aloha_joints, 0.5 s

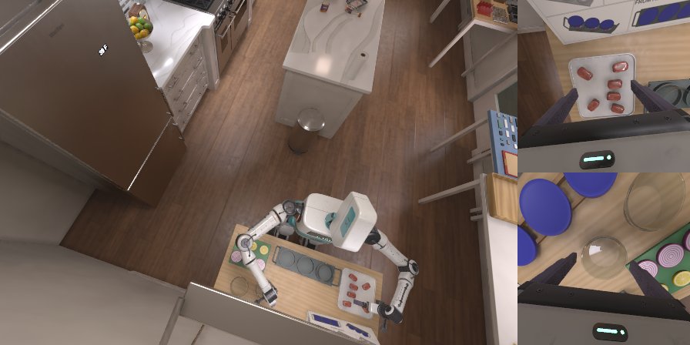R joints 93 40 -105 90 -88 77 -82, 504 -215 155, 0 0 -100, -74 -67 0, 128. L joints 42 67 -32 107 78 -107 31, 410 398 213, 0 0 -100, 3 -100 0, 128. Torso joints 377. Base. Camera 397 -417 1704, -38 -4 -92, -28 96 8
[0.737, 1.174, -0.551, 1.876, 1.354, -1.865, 0.539, 1.00, 1.621, 0.700, -1.829, 1.578, -1.534, 1.343, -1.436, 1.00, 0.377, 0.000, 0.000, 0.000]

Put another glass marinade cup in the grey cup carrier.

[0.737, 1.175, -0.551, 1.876, 1.354, -1.865, 0.539, 1.00, 1.565, 0.684, -1.845, 1.547, -1.566, 1.295, -1.444, 1.00, 0.378, 0.000, 0.000, 0.000]
